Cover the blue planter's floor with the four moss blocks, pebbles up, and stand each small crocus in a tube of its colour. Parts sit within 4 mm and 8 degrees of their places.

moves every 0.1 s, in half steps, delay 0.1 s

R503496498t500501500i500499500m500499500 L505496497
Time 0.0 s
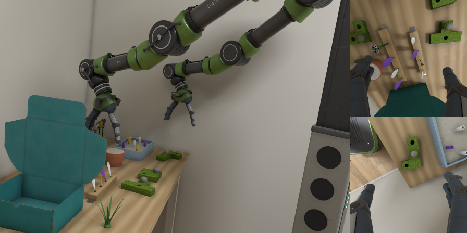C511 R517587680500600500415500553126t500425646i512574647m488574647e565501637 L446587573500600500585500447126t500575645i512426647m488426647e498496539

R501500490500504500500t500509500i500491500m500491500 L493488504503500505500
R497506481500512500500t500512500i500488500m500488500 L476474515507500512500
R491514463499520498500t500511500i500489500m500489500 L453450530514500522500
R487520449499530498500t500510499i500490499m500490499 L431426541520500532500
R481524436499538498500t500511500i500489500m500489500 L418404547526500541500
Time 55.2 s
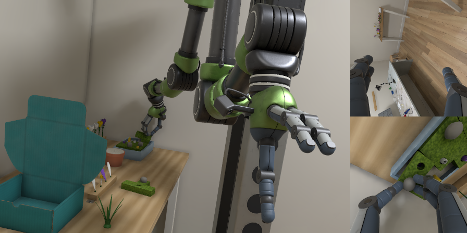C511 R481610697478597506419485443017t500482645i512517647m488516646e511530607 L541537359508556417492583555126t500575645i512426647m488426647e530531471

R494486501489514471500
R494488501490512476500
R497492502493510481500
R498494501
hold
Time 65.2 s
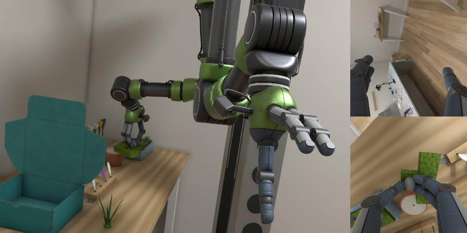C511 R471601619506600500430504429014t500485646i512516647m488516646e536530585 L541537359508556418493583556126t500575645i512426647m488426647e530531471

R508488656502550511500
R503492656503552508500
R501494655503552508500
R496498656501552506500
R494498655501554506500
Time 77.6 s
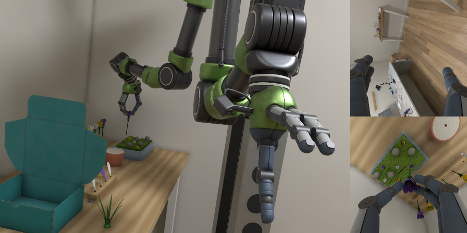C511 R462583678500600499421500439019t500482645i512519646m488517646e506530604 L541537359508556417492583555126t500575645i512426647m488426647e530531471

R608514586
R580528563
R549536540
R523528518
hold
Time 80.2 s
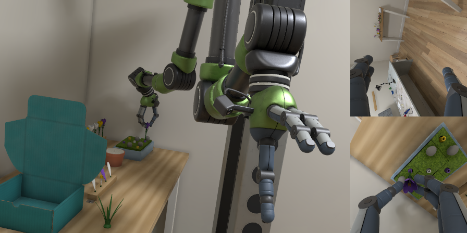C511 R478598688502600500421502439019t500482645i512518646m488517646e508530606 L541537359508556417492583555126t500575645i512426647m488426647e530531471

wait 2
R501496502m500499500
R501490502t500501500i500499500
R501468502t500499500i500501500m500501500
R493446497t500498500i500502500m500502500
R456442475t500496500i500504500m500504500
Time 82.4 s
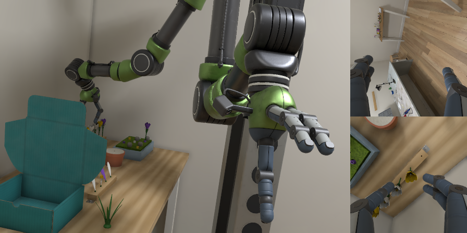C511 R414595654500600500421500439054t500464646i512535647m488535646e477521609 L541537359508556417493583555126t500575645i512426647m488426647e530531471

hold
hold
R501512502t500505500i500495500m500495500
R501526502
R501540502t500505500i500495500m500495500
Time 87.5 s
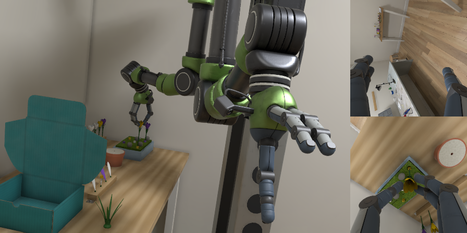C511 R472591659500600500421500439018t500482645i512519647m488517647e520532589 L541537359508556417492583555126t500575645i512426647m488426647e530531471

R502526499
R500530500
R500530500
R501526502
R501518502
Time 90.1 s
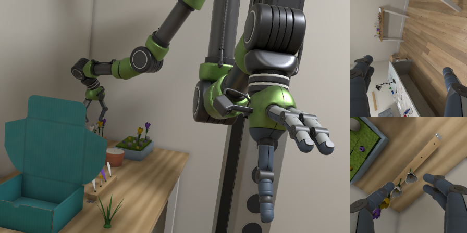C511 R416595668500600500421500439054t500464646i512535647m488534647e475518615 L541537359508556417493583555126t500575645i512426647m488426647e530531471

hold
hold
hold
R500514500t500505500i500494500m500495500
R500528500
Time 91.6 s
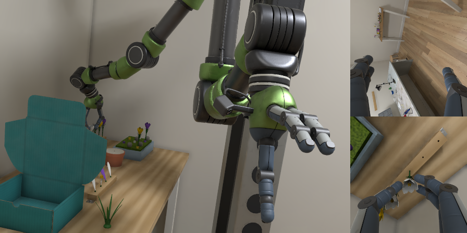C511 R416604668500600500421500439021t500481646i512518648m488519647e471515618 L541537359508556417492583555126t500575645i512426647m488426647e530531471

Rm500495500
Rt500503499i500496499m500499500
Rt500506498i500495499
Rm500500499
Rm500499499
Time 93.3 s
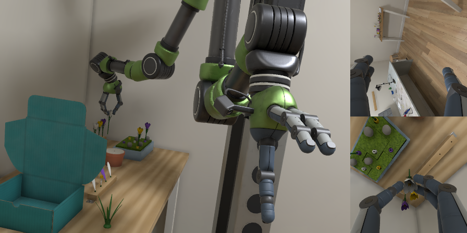C511 R439585682500600499416499445018t500483646i512517647m488518647e489524616 L541537359508556417492583555126t500575645i512426647m488426647e530531471

R643486597502514499500
R638496593502512499500
R627508586502512499500
R598524562
R563534541502506499500
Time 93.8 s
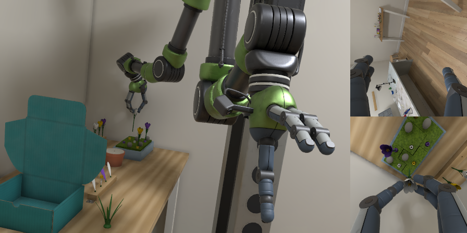C511 R466585700500600500412500453017t500483646i512517647m488517647e498525620 L541537359508556417492583555126t500575645i512426647m488426647e530531471

R532528520
hold
hold
hold
R502500499
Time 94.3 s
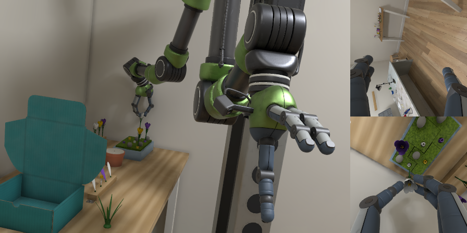C511 R469589702500600500411500454017t500483646i512517647m488517647e499525621 L541537359508556417493583555126t500575645i512426647m488426647e530531471

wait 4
R502500496
hold
hold
R502498499
hold
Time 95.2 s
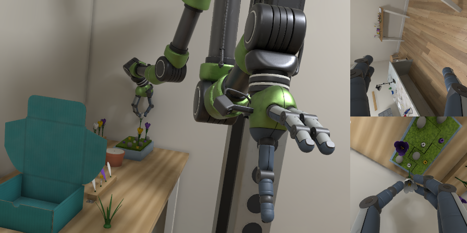C511 R469589702500600500411500454017t500483646i512517647m488517647e499525621 L541537359508556417492583555126t500575645i512426647m488426647e530531471

hold
R506502494498500501500
R511506488497500502500
R511508488
R509508492
R505510497
R502512499
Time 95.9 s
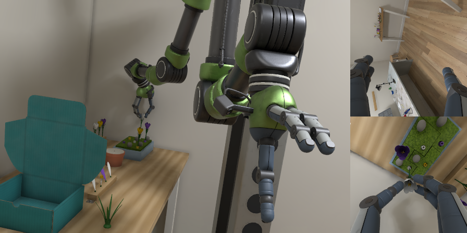C511 R471590700499600499411499454017t500483646i512517647m488517647e500526620 L541537359508556417492583555126t500575645i512426647m488426647e530531471

R502516499
R500520500
R502526499
R503528501
R502528499
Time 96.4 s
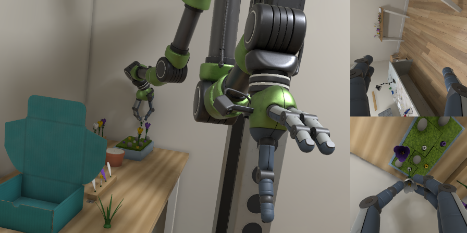C511 R471594700499600499411499454017t500483646i512517647m488517647e500525620 L541537359508556417492583555126t500575645i512426647m488426647e530531471

R503524501
R502518499
hold
R502504499
hold
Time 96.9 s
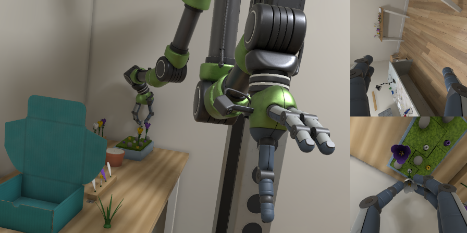C511 R471598700499600499411499454017t500483646i512517647m488517647e500525621 L541537359508556417492583555126t500575645i512426647m488426647e530531471

hold
R502496499t500502499i500497499
R502490499t500501500i500499500m500499500
R502470499t500499500i500501500m500501500
R497450499500496500500t500498500i500502500m500503500
R475442490500478500500t500496500i500504500m500504500
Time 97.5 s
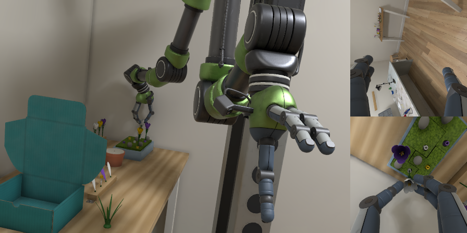C511 R471596700499600499411499454019t500482646i512518648m488518647e500525620 L541537359508556417492583555126t500575645i512426647m488426647e530531471

R450446480500456500500t500495500i500505500m500505500
R428464472500438500500t500489500i500512499m500512500
R416480468501426502500t500485500i500515499m500515500
R410492466501422502500i500512499m500511500
R409498465501420502500m500506500
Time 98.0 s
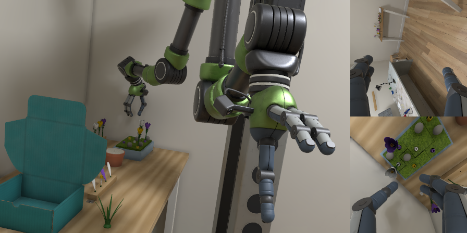C511 R459588696500600499432499427045t500469646i512531647m488531647e499527616 L541537359508556417492583555126t500575645i512426647m488426647e530531471

R409502465501422502500
R409508465501422502500
R410510466501422502500
R409512465501420502500
R409514465501420502500
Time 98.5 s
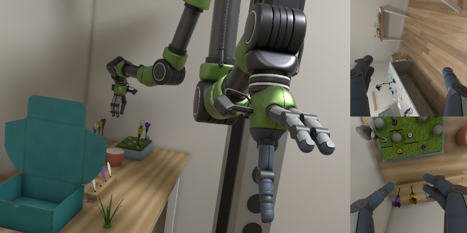C511 R441589689500600499480499402053t500464646i512535647m488534647e498527612 L541537359508556417492583555126t500575645i512426647m488426647e530531471

R410516466501422502500
R414520469501424502500
R420522470501430502500
R434520478501442502500
R452516483501458502500
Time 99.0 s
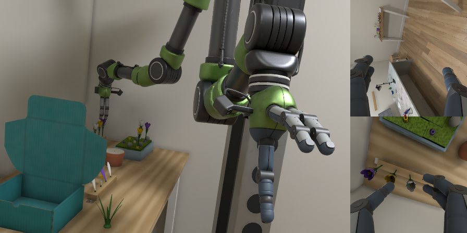C511 R423593683501600500532499405053t500464646i512535647m488534647e494527611 L541537359508556417493583555126t500575645i512426647m488426647e530531471

R473510491501474502500
hold
hold
hold
hold
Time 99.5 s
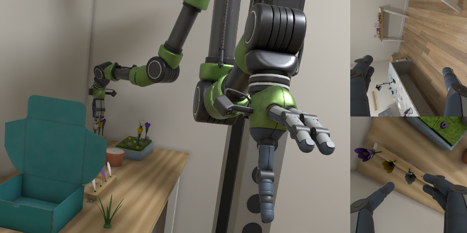C511 R418595681500600500546500411053t500464646i512535647m488534647e492526612 L541537359508556417492583555126t500575645i512426647m488426647e530531471

R499512498t500504500i500496500m500496500
R496526498t500505500i500495500m500495500
R496540498t500505500i500495500m500495500
R497546499t500506500i500495500m500495500
R500542500t500506500i500495500m500495500
R502532499t500506500i500495500m500495500
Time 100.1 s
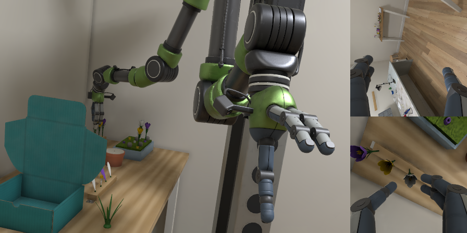C511 R417601681500600500546500411041t500471646i512529647m488529647e490525613 L541537359508556417493583555126t500575645i512426647m488426647e530531471

Rt500506500i500495500m500495500
R502508499t500506500i500495500m500495500
Rt500506500i500495500m500495500
Rt500506500i500495500m500495500
R503498501t500506500i500495500m500495500
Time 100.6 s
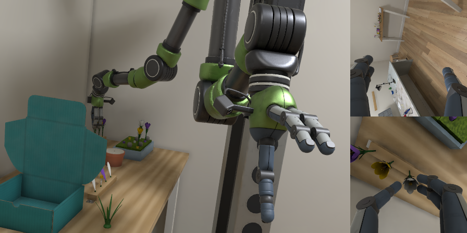C511 R417605681500600500546500411027t500479646i512523647m488522647e490525613 L541537359508556417492583555126t500575645i512426647m488426647e530531471

Rt500506500i500495500m500495500
Rt500500499i500500499m500495500
Ri500500499m500498499
Rt500504498i500496499
Rt500506499
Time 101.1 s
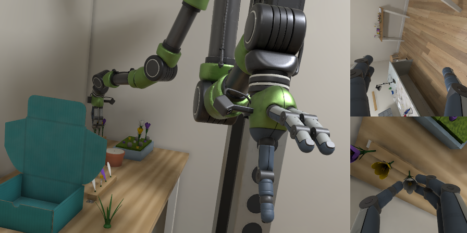C511 R417605681500600500546500411020t500481646i512521647m488517647e490525613 L541537359508556417492583555126t500575645i512426647m488426647e530531471

hold
Rt500504500
Rt500503499i500497499m500498500
hold
R502494499
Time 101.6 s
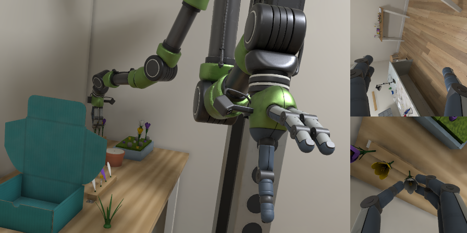C511 R417605681500600500546500411018t500484646i512521647m488518647e490525613 L541537359508556417492583555126t500575645i512426647m488426647e530531471

R502474499
R507448500
R535426499500504500500
R571418500500508500500
R609426497498512501500
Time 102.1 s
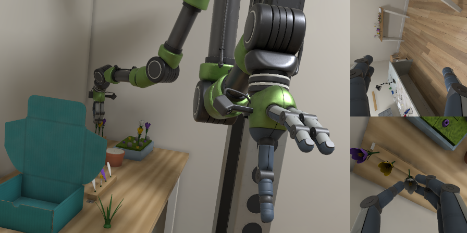C511 R421595681500600500545500411018t500484645i512521647m488517647e494527610 L541537359508556417493583555126t500575645i512426647m488426647e530531471

R637440497498514501500
R653454496499516498500
R659464497499516498500
R654478498499516498500
R643492498499516498500
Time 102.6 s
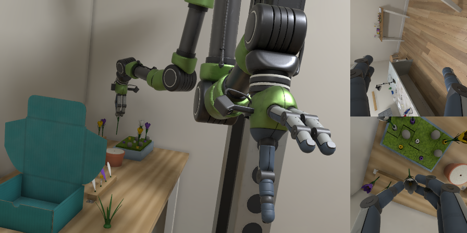C511 R446586680500600500536500407018t500484645i512521647m488517647e508531601 L541537359508556417492583555126t500575645i512426647m488426647e530531471

R607510497
R567524498500508500500
R533524500
R514516500
hold
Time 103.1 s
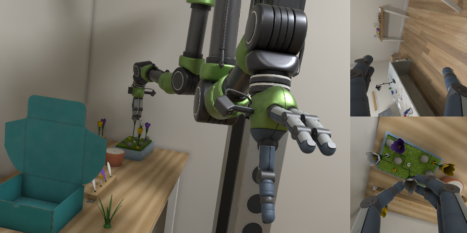C511 R464588680499600499530500405018t500484645i512521647m488517647e517532592 L541537359508556417492583555126t500575645i512426647m488426647e530531471

hold
hold
hold
R508502505498500497500
R513506509495500496500
R513508509
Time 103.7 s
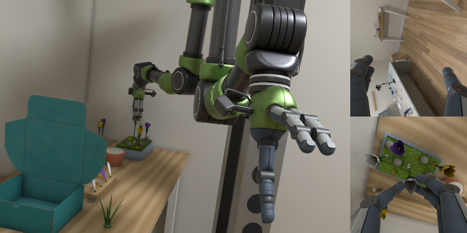C511 R464589680500600499530499405017t500484645i512521647m488517647e517532592 L541537359508556417492583555126t500575645i512426647m488426647e530531471

R509510506
R504512502
R501512502
R500516500
R500520500
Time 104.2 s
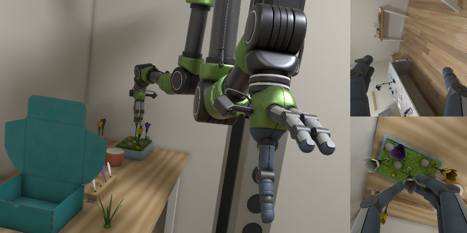C511 R465591681501600497530497405017t500484645i512521647m488517647e516532593 L541537359508556417492583555126t500575645i512426647m488426647e530531471

R502526499
R502530499
R501530502
R501528502
R501518502
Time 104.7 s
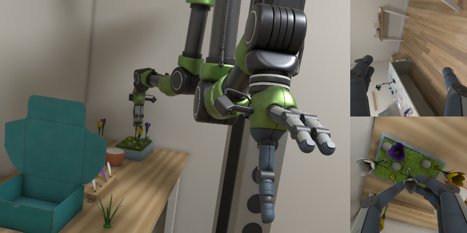C511 R465597681501600497530497405017t500484645i512521647m488517647e516532593 L541537359508556417492583555126t500575645i512426647m488426647e530531471

hold
hold
hold
R502496499t500501499
R502490499t500501500i500499500m500499500
R500474500t500499500i500501500m500501500
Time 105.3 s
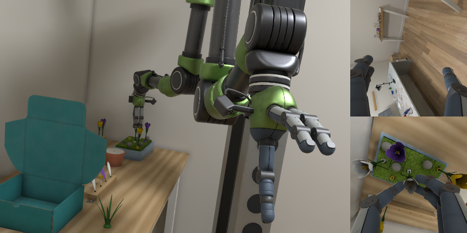C511 R465598681501600497530497405018t500484645i512521647m488517647e516532593 L541537359508556417492583555126t500575645i512426647m488426647e530531471

R495456503t500498500i500503500m500503500
R464450511500496500500t500496500i500504500m500504500
R428454521500492500500t500495500i500505500m500505500
R394474531501488502500t500487500i500511500m500511500
R372494538501486502500t500484500i500514500m500514500
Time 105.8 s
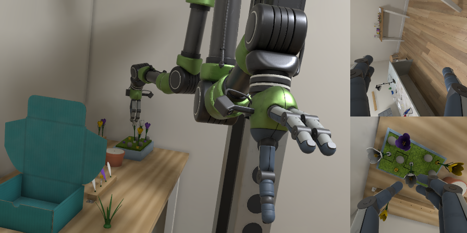C511 R459590683501600498532497405027t500479645i512526647m488522647e514532596 L541537359508556418492583555126t500575645i512426647m488426647e530531471

R361510542501484502500i500510500
R360518543501484502500i500504500
R366520542504484502500t500497500
R377520537504486502500i500499500
R402516528502488503500
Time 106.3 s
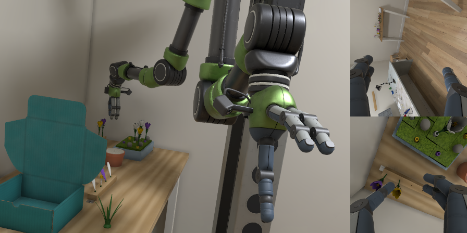C511 R432593691501600499542499409053t500465645i512536647m488534647e499528612 L541537359508556417493583555126t500575645i512426647m488426647e530531471

R430512520
R461506513501496502500
R483502506501498502500
hold
hold
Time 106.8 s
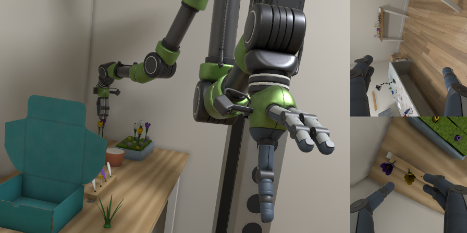C511 R420595695500600500546499411054t500464645i512536647m488535647e488522620 L541537359508556417493583555126t500575645i512426647m488426647e530531471

hold
hold
R499512498t500505500i500495500m500495500
R497526499
R496540498t500505500i500495500m500495500
R497546499t500505500i500494500m500494500
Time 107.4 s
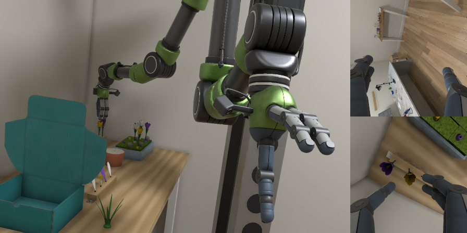C511 R420598695500600500546500411046t500468646i512532647m488531647e487522621 L541537359508556417493583555126t500575645i512426647m488426647e530531471

R499540498t500505500i500494500m500494500
R502530499t500505500i500494500m500494500
R503516498t500505500i500494500m500494500
Rt500505500i500494500m500494500
R502502499t500505500i500494500m500494500
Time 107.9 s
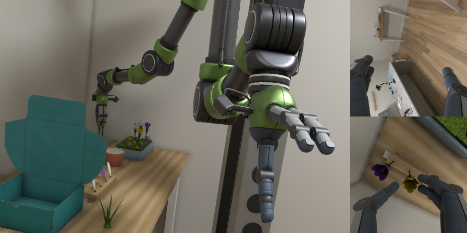C511 R419604695500600500546500411033t500474646i512525647m488524647e486521622 L541537359508556417493583555126t500575645i512426647m488426647e530531471

Rt500505500i500494500m500494500
Rt500505500i500494500m500494500
Rt500505500i500494500m500494500
Rt500501499i500498499m500498499
Rt500502499i500498499m500498499
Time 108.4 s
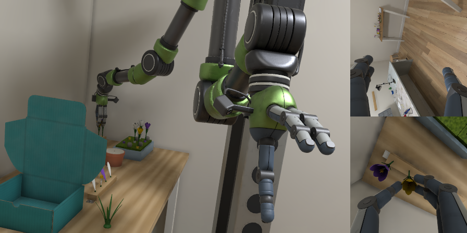C511 R419605695500600500546500411020t500480646i512518648m488517647e486521622 L541537359508556417493583555126t500575645i512426647m488426647e530531471

hold
Rt500503499
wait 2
R502474499
R504450500500502500500
R521428499500514500500
R544422498500528500500
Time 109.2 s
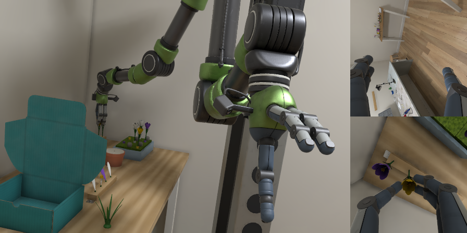C511 R419600695500600500545500411019t500480645i512517647m488516647e488522620 L541537359508556417493583555126t500575645i512426647m488426647e530531471

R569432497500544500500
R585446496500556500500
R597460496500564500500
R600466498500568500500
R602472497499568498500
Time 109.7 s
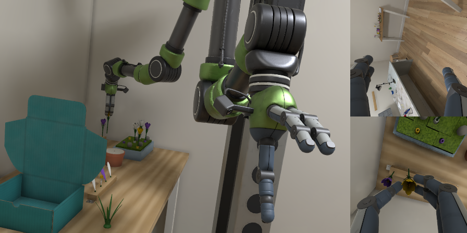C511 R431589694500600500519500402019t500480645i512517647m488516647e495526615 L541537359508556417492583555126t500575645i512426647m488426647e530531471

R600476498499568498500
R598484498501566497500
R587496500502560499500
R566512499501544497500
R542526499499526498500
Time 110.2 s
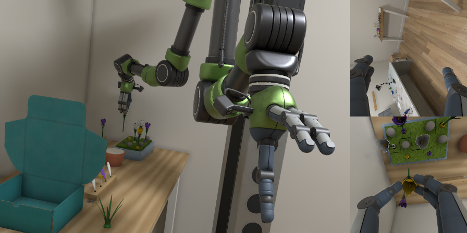C511 R452585693499600500469500405019t500480645i512517647m488516647e502529610 L541537359508556417492583555126t500575645i512426647m488426647e530531471

R521524499499512498500
hold
hold
hold
hold
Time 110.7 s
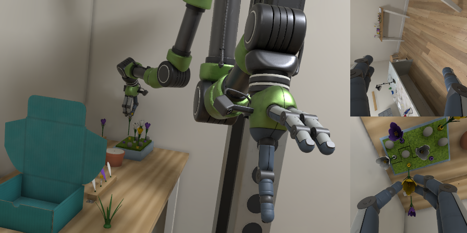C511 R456589693500600500462500408019t500481645i512517647m488516647e503529610 L541537359508556417492583555126t500575645i512426647m488426647e530531471

R511502495499500503500
R519506493498500504500
R519510493
R512510497
R506510499
